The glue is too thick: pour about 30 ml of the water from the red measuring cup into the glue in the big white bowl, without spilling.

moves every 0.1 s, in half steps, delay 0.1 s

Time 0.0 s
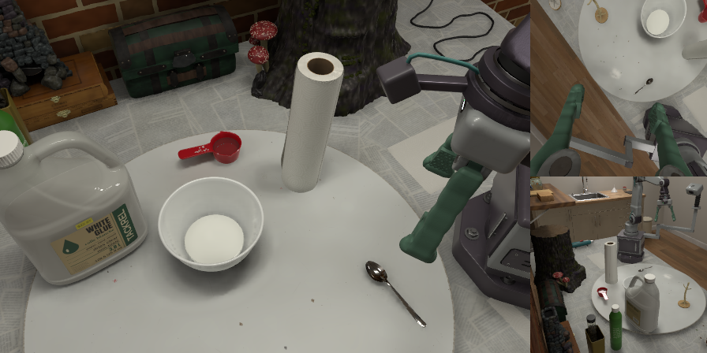C551 R535592314480598492539516591100

hold
R496502505500500503500
R490506510504498505500
R476514522508494513500
R461526536510492520500
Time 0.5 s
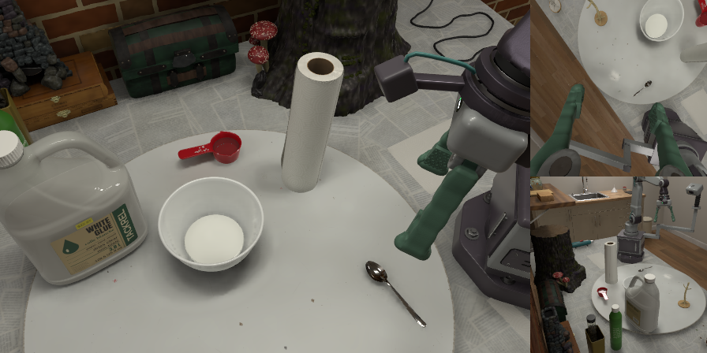C551 R533593316477597493538515591100

R449534550514490525500
R442538556517488527500
R434540563519486529500
R431540568519486529500
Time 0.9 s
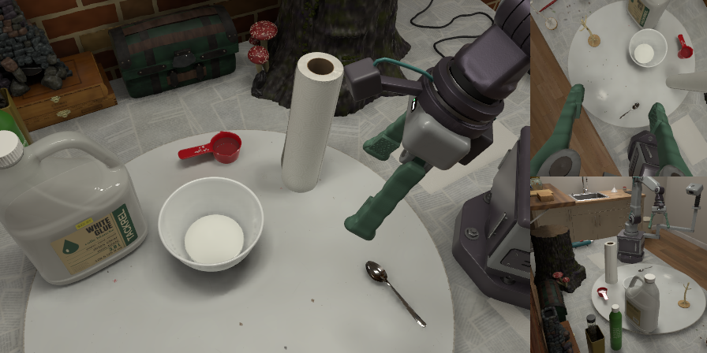C551 R521601327459591501527511595100

R431540571520484527500
R432536574520484524500
R430532575518482523500
R429526574516480522500
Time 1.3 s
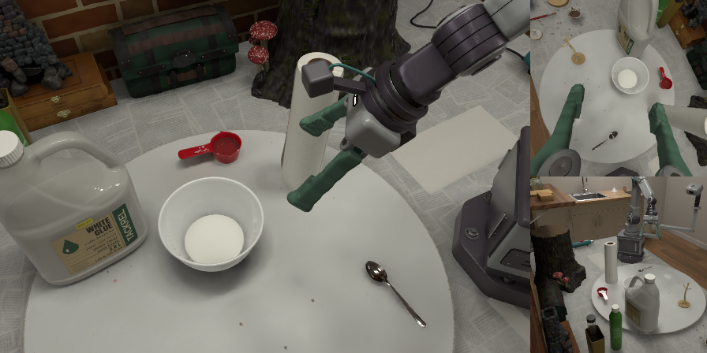C551 R506609343442581507515501599100

R430522573513478519500
R432518574511476518500
R435514572510474517500
R439512567508476513500
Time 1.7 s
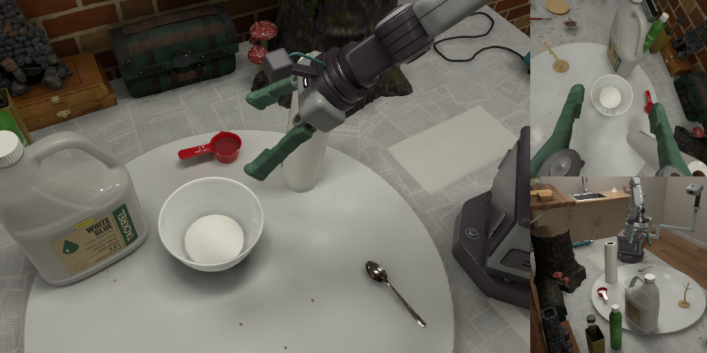C551 R491615359430572503497493600100

R442512566507476510497
R442514574507472507500
R446520582504468505500
R454528588503468502500
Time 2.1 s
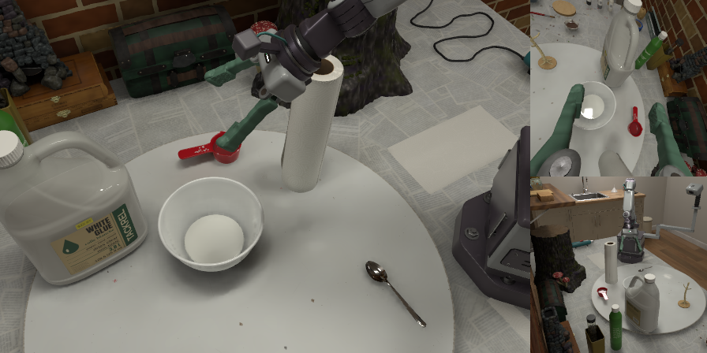C551 R478618374426567492478487597100

R461534591504468501500
R471544590504468498500
R484554587502468497500
R496562581499468494500
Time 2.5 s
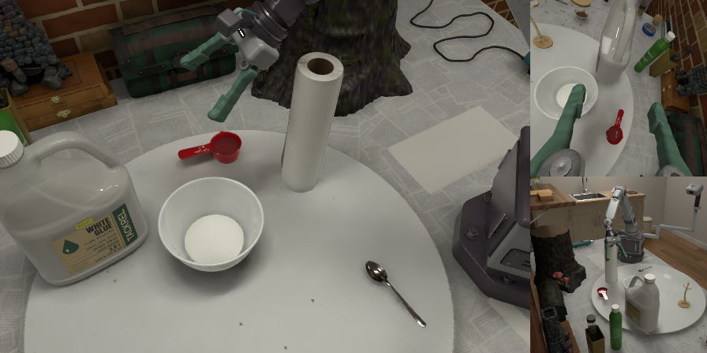C551 R471627394431568475454485587097

R505568575499470494500
R514576569498470496500
R520582561495470496497
R524588549494472498500
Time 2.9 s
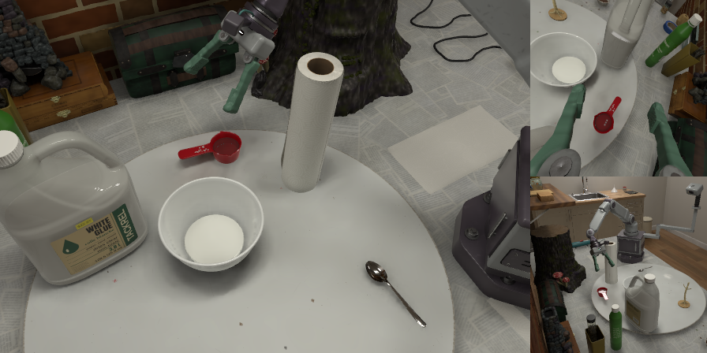C551 R473643410442570458434489574097

R523592539496476502500
R522590528496480505500
R519582521498486506500
R512560514501492506500
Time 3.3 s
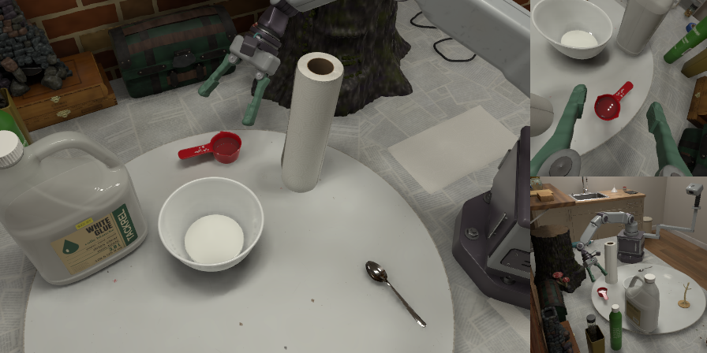C551 R478663418449567446422490561094

R507536507
R502516504502498501500
hold
hold
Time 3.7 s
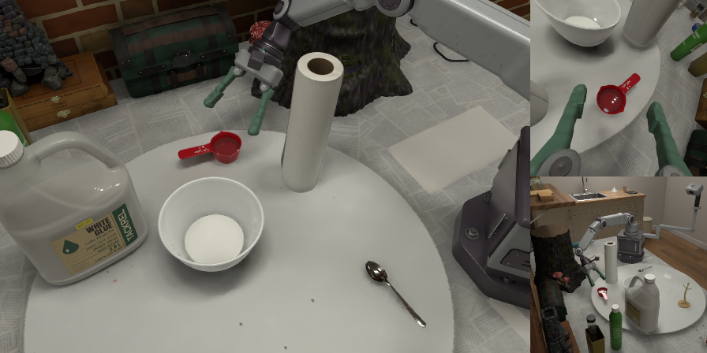C551 R479670419450567445420488558094

R500500500
R500502500
R500508497
R496516495
R493532490500498500500
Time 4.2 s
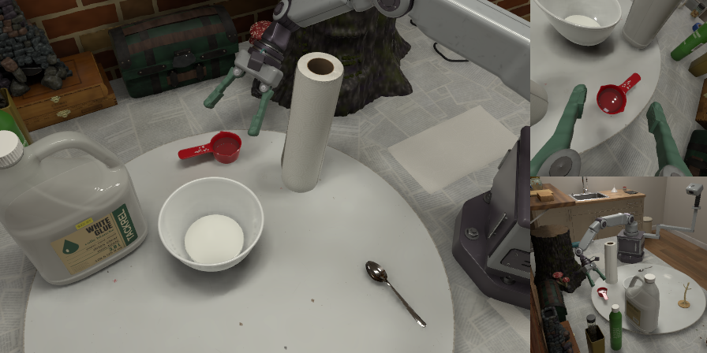C551 R479671419450567445420488559094

R491546486497494500495
R487552483
R487550483499498502489
R489538487
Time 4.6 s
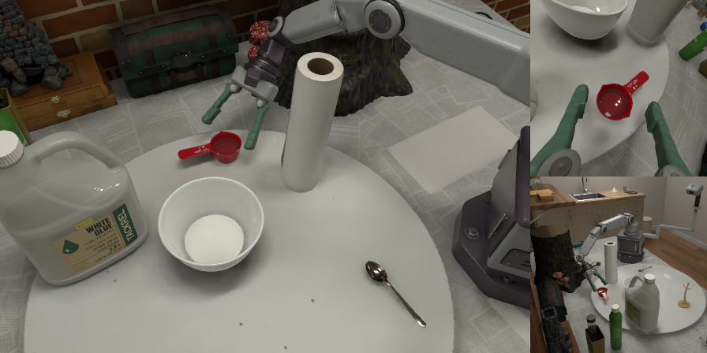C551 R477680416451566443418488556089

R494522495
R497510498
hold
hold
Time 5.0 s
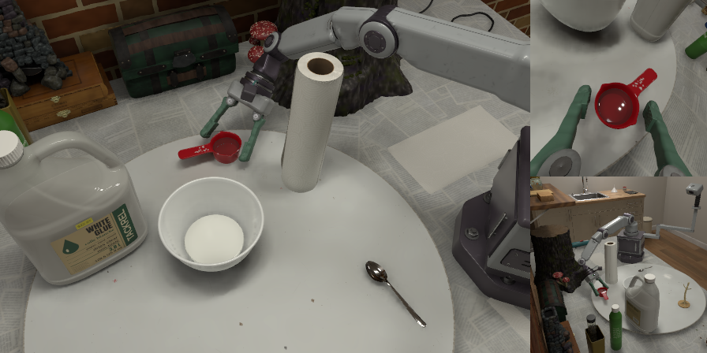C551 R476685414451566443418488556082

R500500500500500500491
hold
hold
hold
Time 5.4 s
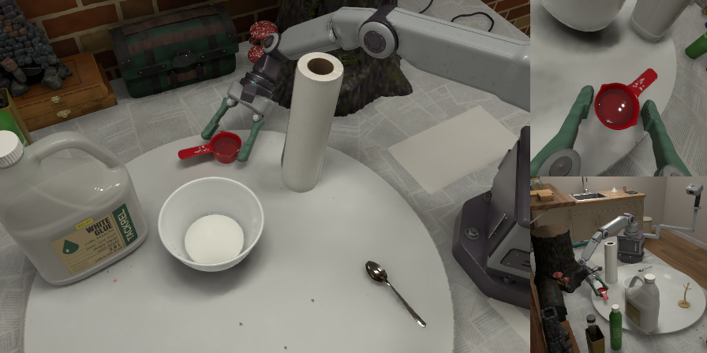C551 R476685414451566443418488556073

R500500500500500500494
hold
R500500500500500500495
hold
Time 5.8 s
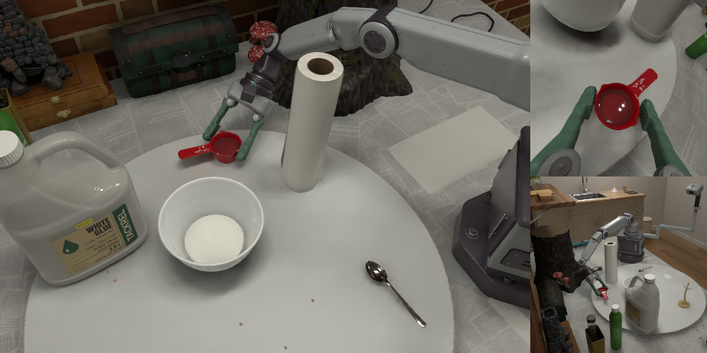C551 R476685414451566443418488556067

R500500500500500500495
hold
hold
hold
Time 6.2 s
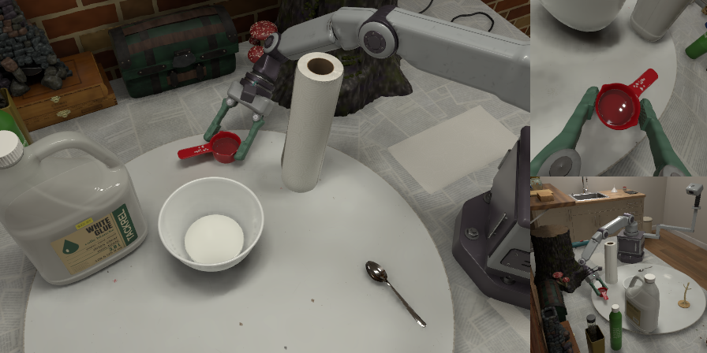C551 R476685414451566443418488556061

R500498500500500500495
R499494502
R499486502
R500470500
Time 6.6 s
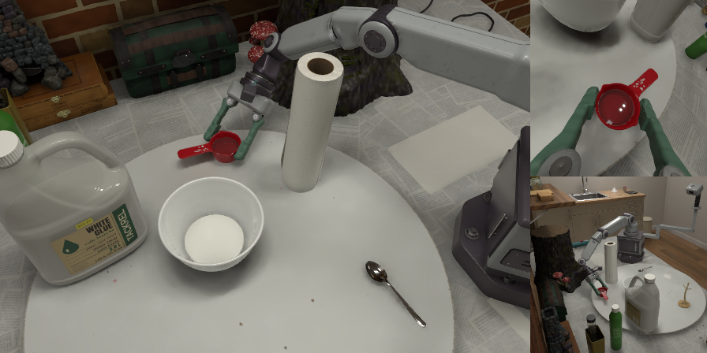C551 R476685414451566443418488556060

R500454500
R500446500
R503448500
R501462498
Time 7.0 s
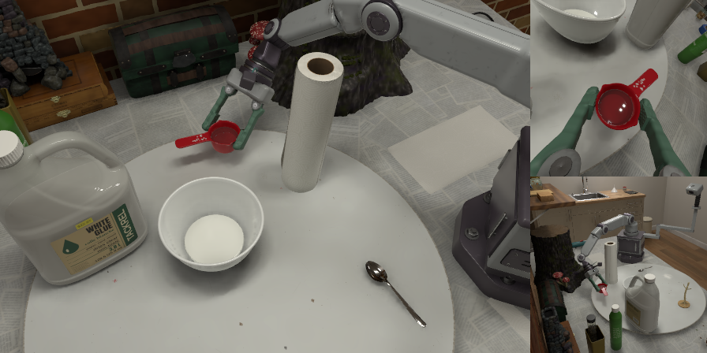C551 R475676414451566443418488556060

R500478500
R500490500
hold
hold
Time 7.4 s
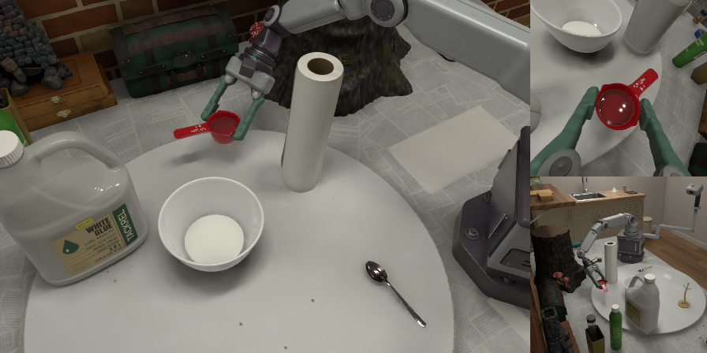C551 R476670414451566443418488556060

hold
hold
R498498499500500500490
R496496495500502500500
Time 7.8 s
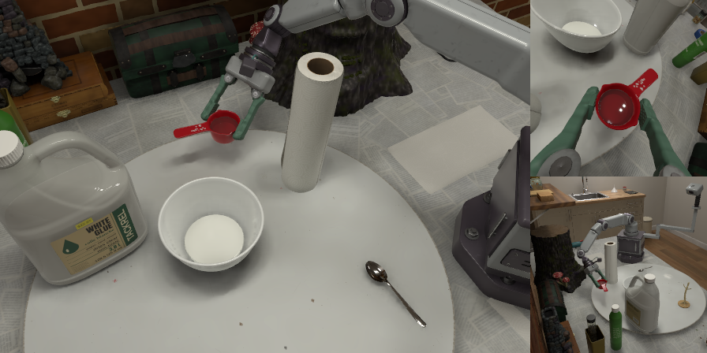C551 R476670414451566443418488556060

R494490488500504500500
R491484481500506500500
R489478475500506500500
R487474466500506500500
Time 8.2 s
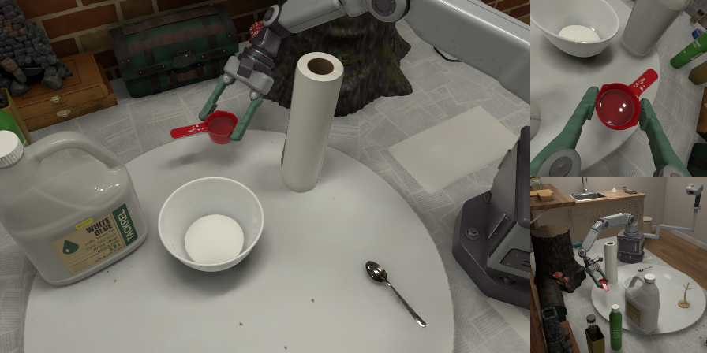C551 R474668412449566444420488559060

R486468455500506500500
R488462445500502500500
R491462434500492500500
R492464425498484499500
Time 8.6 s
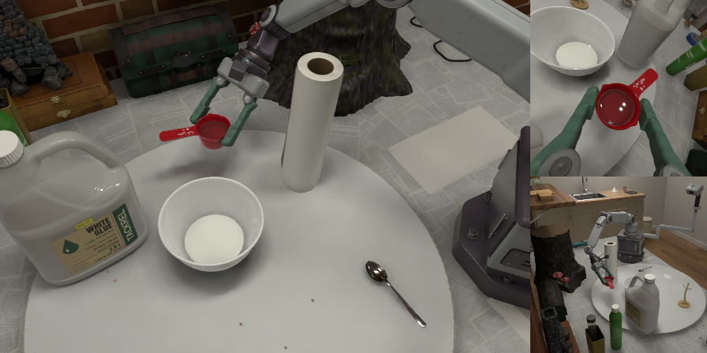C551 R472661402447566446422488561060

R496474423498476499500
R501484427500468500500
R501494437500466500500
R501502444498466499500
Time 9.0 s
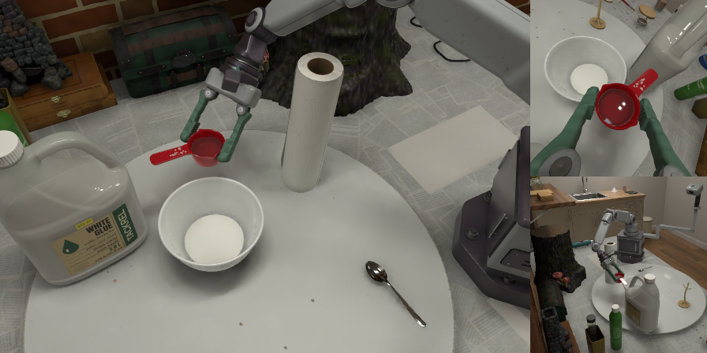C551 R471656386457566438413488547060

R501508451498468499500
R502510457499470502500
R501510464499472502500
R501510468500474500500
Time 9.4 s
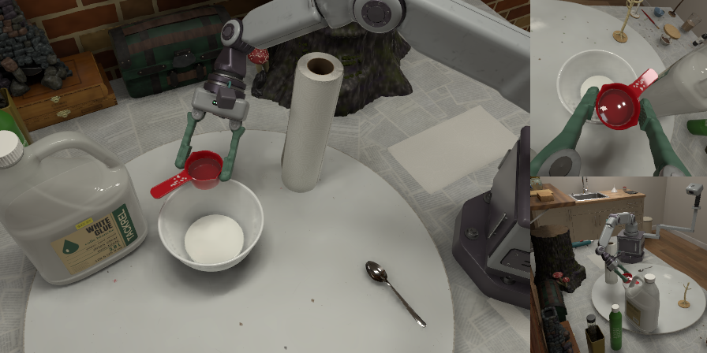C551 R471657375474566429404488524060

R500510473504480501500
R498508479508484503500
R498506486511486505500
R498502489516490509500
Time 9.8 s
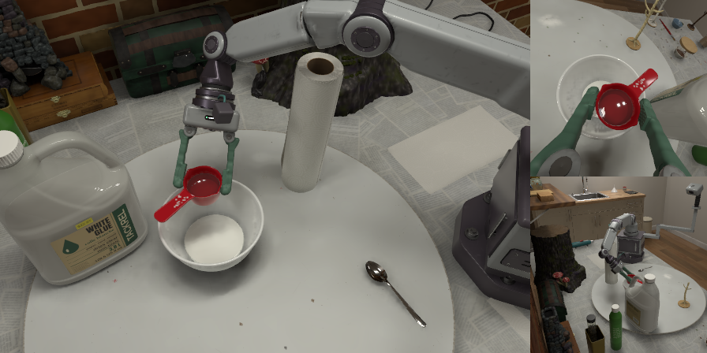C551 R471659369485568428401487508060

R497498493521494512500
R498496499523496512500
R499496502527498514500
R500496503530500517500
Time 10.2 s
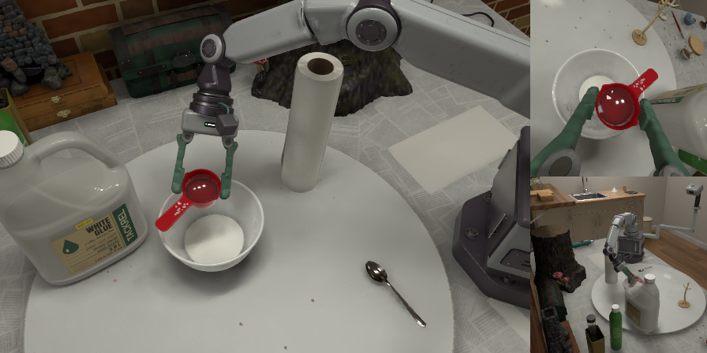C551 R471659367484576437402479500060

R500498503531500518500
R499498502531498518500
R499498502531500518500
R500498500531500518500
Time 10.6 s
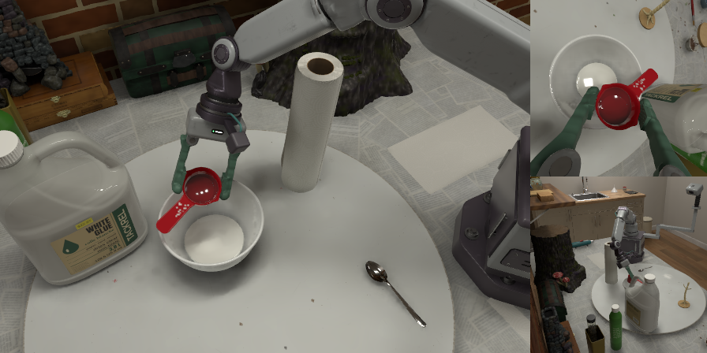C551 R470659368473586456406466493060

R502496501528500516500
R500494500525500513500
R500496500522500511500
R500496500519500509500
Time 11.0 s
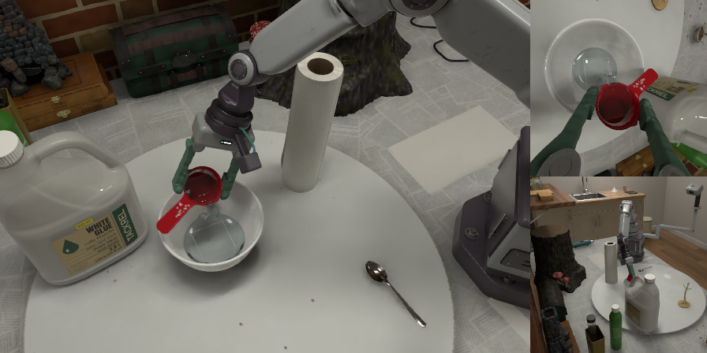C551 R470658368462589476411457485060

R501496498513500507500
R501498498508500506500
R500500500505500504500
R500500500
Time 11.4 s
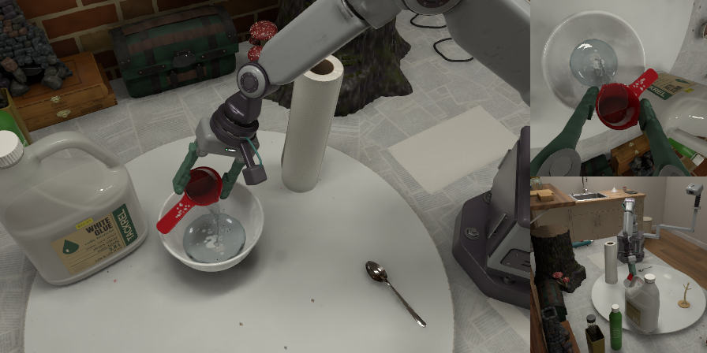C551 R470657368456589485413454480060

hold
hold
hold
hold
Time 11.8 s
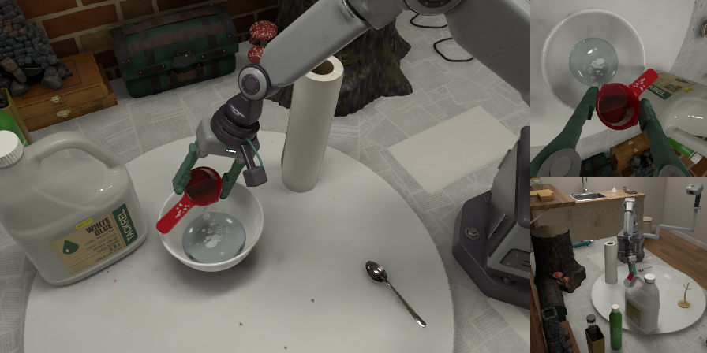C551 R470657368456589486413454480060

R500502500497500498500
R500502500491500496500
R500502500484500491500
R499504502478500486500
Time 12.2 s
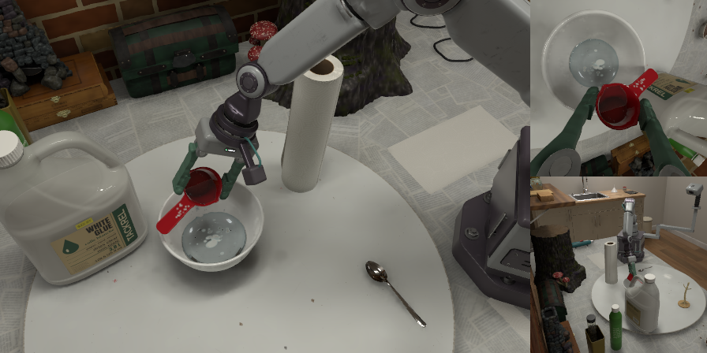C551 R470657367458589483413455481060

R499504502472500484500
R500504500469500482500
R500502500469500482500
R500502500469500482500
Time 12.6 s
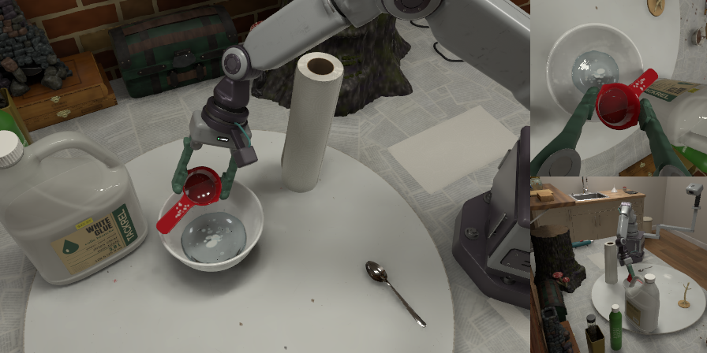C551 R470658368468588465408463489060

R501502498467500484500
R501502498467502484500
R501502498467502481500
R501504496469500482500
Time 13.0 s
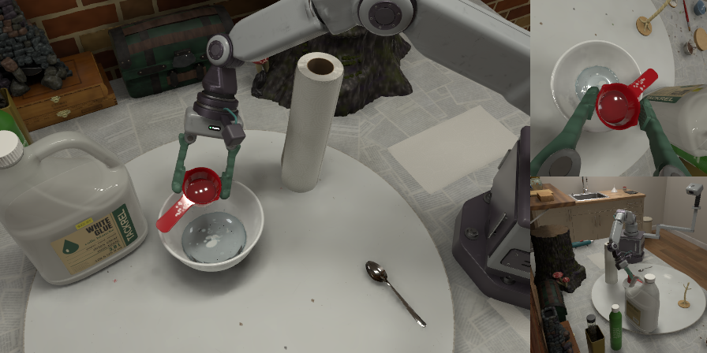C551 R471659367479581445404474497060

R501506496472500484500
R501506496475500487500
R501504498483500490500
R501504498491500496500
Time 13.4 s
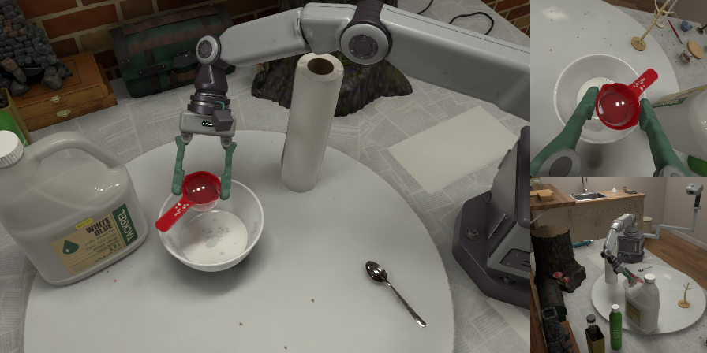C551 R471660367489569428401486502060

R500502500496500499500
R500500500498500499500
hold
hold
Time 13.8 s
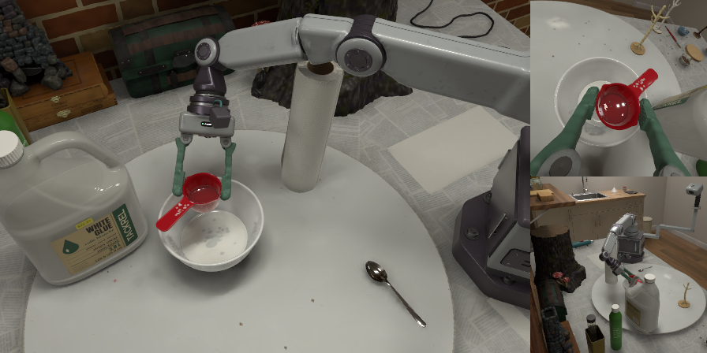C551 R471660367491565425401488502060

hold
hold
hold
hold
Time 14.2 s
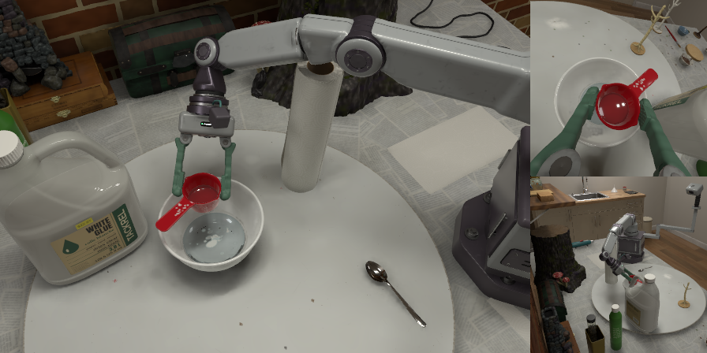C551 R471660366491566425401489502060

hold
hold
R500496503
R498490506
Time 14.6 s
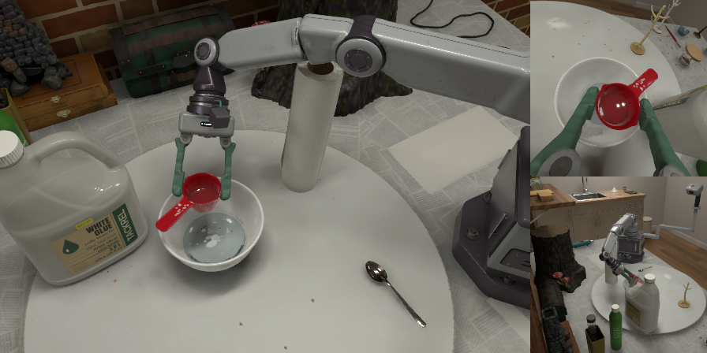C551 R471660366491566425401489502060

R498482513500504500500
R499476519500506500500
R500474524500510500500
R499478529500514500500
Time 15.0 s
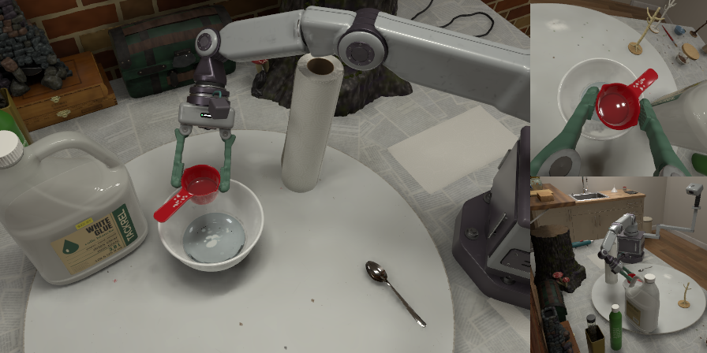C551 R471656369489566425401488505060

R499486532500520500500
R504490532500524500500
R506494536500526500500
R503498540500528500500
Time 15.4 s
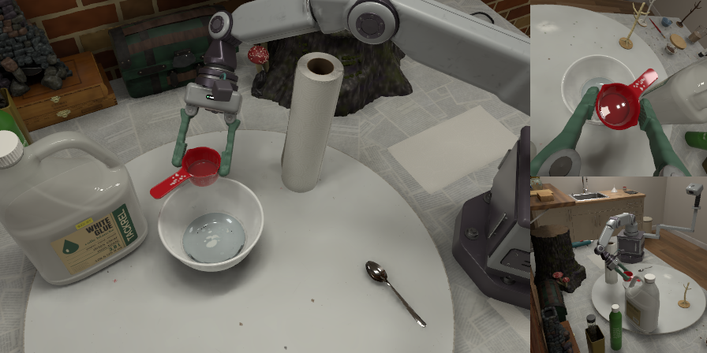C551 R471653376478565428402488519060

R505502544502530501500
R509508546502532501500
R511516553501534498500
R511522560501532498500
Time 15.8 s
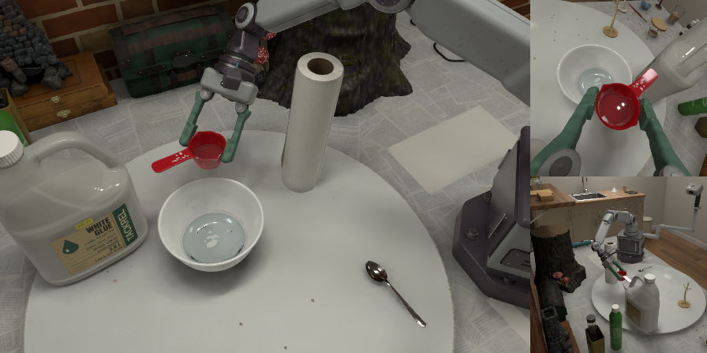C551 R472653385462565435409488541060

R509536569500526500500
R509550576500518500500
R508560575
R506564564500498500500
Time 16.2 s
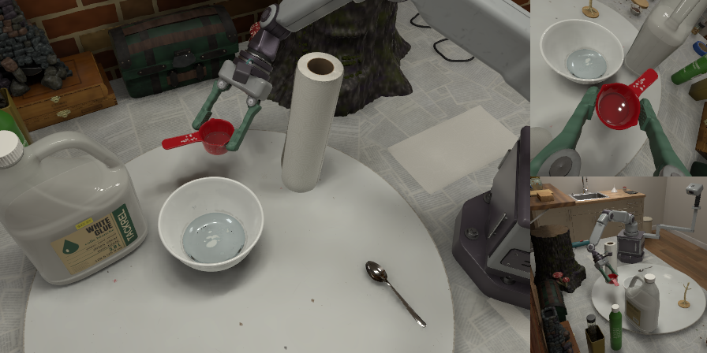C551 R474661400450566443419488558060

R504564550502496501500
R503562537502496501500
R502556524
R503548517
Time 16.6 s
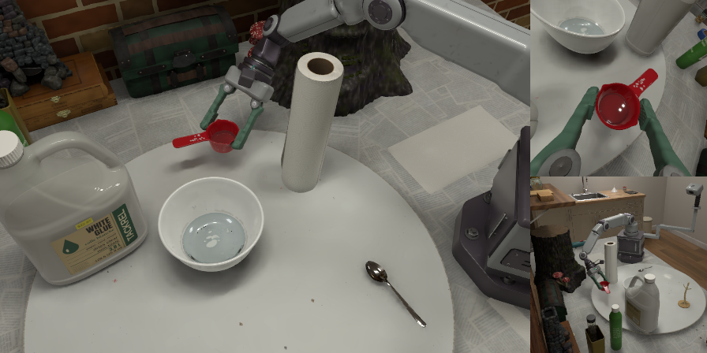C551 R475675412451566442418488556060

R501538508
R500530503
R500518503
R499510502
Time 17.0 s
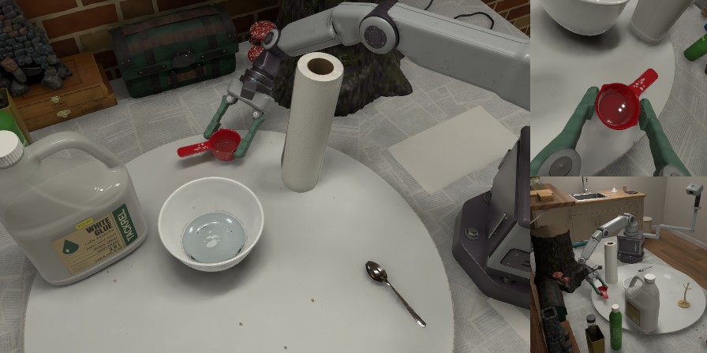C551 R476684414451566442418488556060

hold
hold
hold
R500500500500500500510
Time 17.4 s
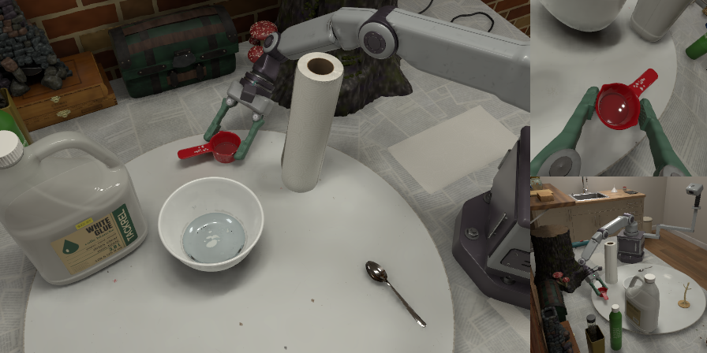C551 R476685414451566443418488556060

R500500500500500500506
hold
hold
R500500500500500500512
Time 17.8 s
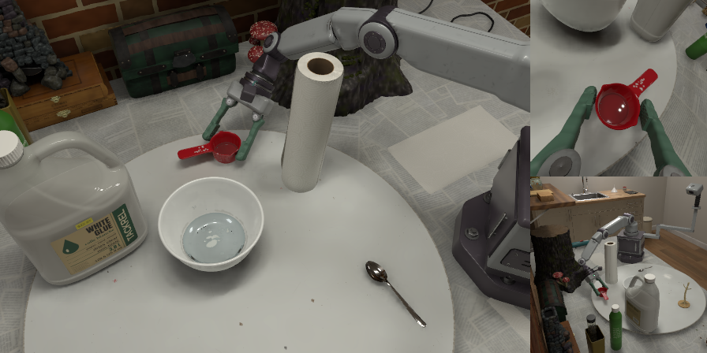C551 R476685414451566443418488556066

hold
hold
hold
R503494502500500500510
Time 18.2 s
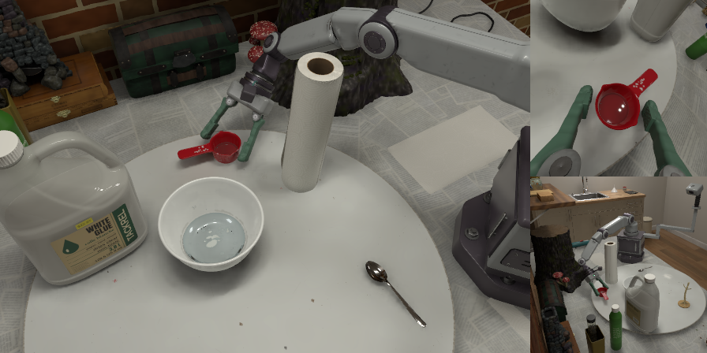C551 R476685414451566443418488556078

R505486506
R507468510500500500504
R514448515
R518430520500500500508
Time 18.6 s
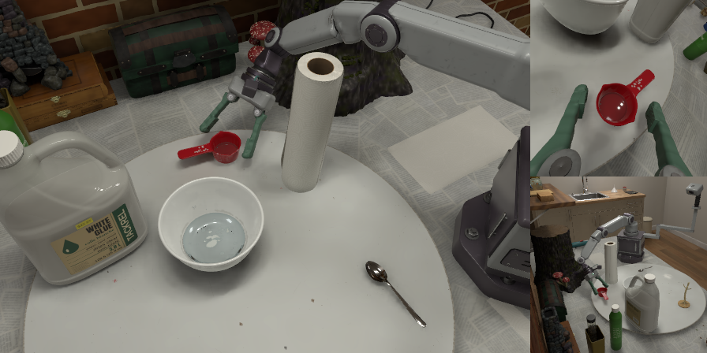C551 R477682415451566443418488556092

R519418521
R516414519
R512422514
R509438509
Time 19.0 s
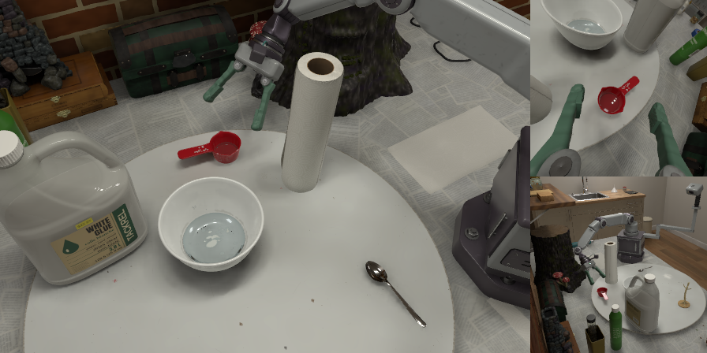C551 R480664420451566443418487556100

R506458505
R503478502
R502492501
hold
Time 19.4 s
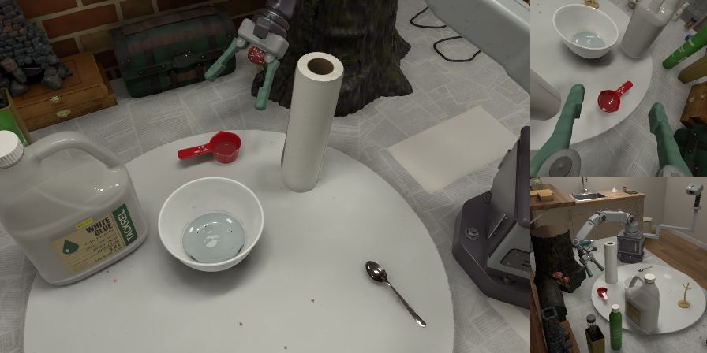C551 R482655421451566443418487556100

hold
hold
hold
hold
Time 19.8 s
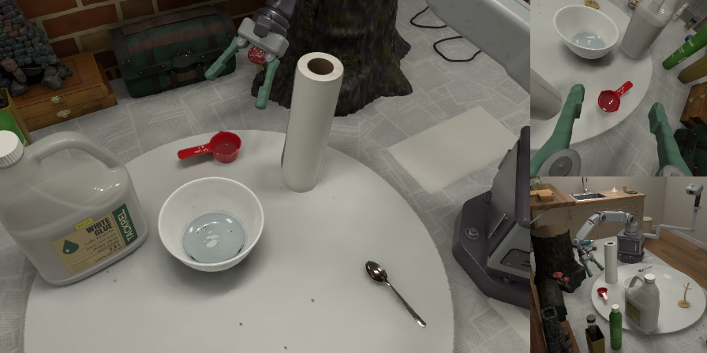C551 R482654421451566443418488556100

hold
hold
hold
hold
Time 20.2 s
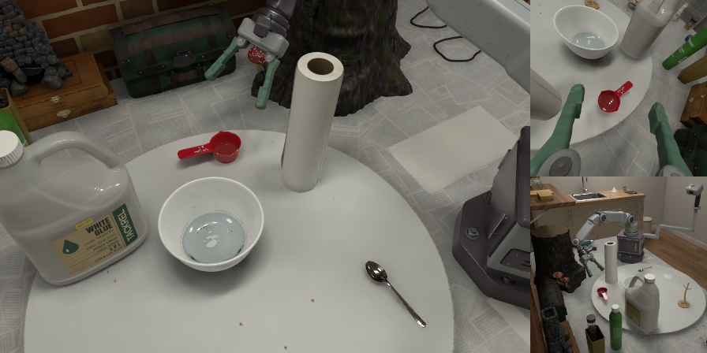C551 R482654421451566443418488556100

hold
hold
hold
hold
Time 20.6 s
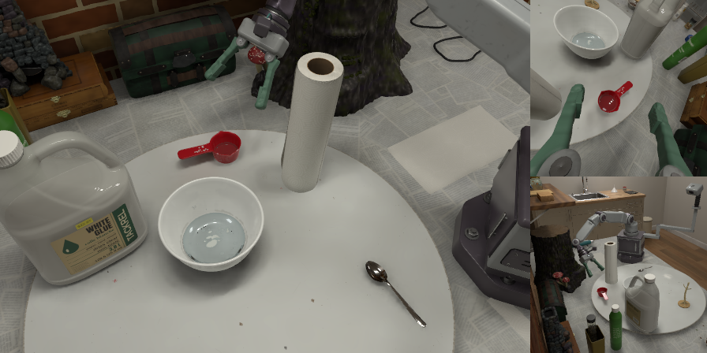C551 R482654421451566443418488556100

hold
hold
hold
hold
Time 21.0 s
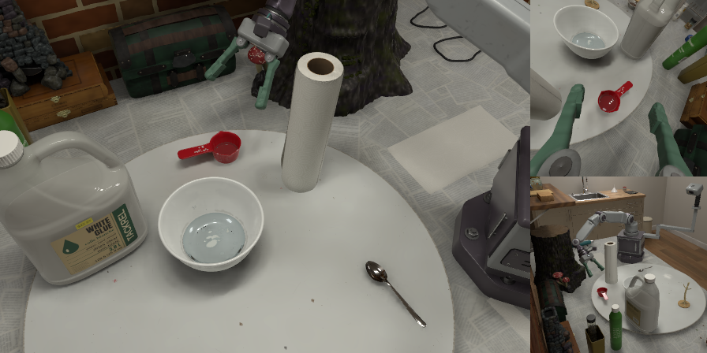C551 R482654421451566443418488556100

done
